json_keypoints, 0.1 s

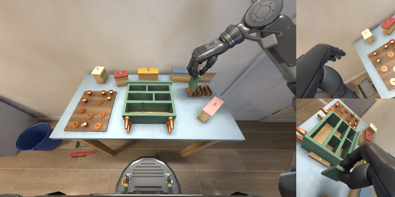R 467 -204 194, 0 0 -100, 0 100 0, 2, tips 15 36 125, 25 52 126, 7 54 125, -10 43 56, -22 42 51. L 328 419 367, 0 0 -100, -100 0 0, 96, tips 15 12 123, 21 -106 124, 4 -106 125, -13 -107 122, -28 -104 102. Base. Head 0 46. Camera 132 1 470, 60 0 -80, 0 -100 0
{"right": {"points": [467.5, -203.4, 313.5, 467.1, -214.9, 193.6, 467.1, -192.5, 193.5], "thumb": [14.8, 35.8, 124.6], "index": [25.1, 52.4, 125.9], "middle": [7.0, 54.0, 125.4], "ring": [-10.3, 43.0, 55.6], "little": [-22.1, 42.1, 50.5]}, "left": {"points": [328.4, 419.0, 487.2, 270.3, 418.8, 367.3, 386.3, 418.8, 367.1], "thumb": [15.1, 12.0, 123.1], "index": [21.1, -105.6, 124.2], "middle": [4.0, -106.2, 125.3], "ring": [-12.6, -106.9, 121.5], "little": [-28.1, -104.4, 102.2]}, "base": [0.0, 0.0, 0.000], "head": [0.001, 0.800]}

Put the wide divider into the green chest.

{"right": {"points": [445.2, -149.8, 317.2, 444.6, -159.5, 197.2, 444.6, -139.5, 197.3], "thumb": [17.3, 58.7, 116.1], "index": [21.2, 40.8, 120.9], "middle": [5.1, 43.2, 119.6], "ring": [-10.2, 42.6, 55.8], "little": [-21.5, 41.2, 50.9]}, "left": {"points": [328.6, 419.4, 487.2, 270.5, 419.0, 367.3, 386.5, 419.0, 367.1]}, "base": [0.0, 0.1, 0.000]}
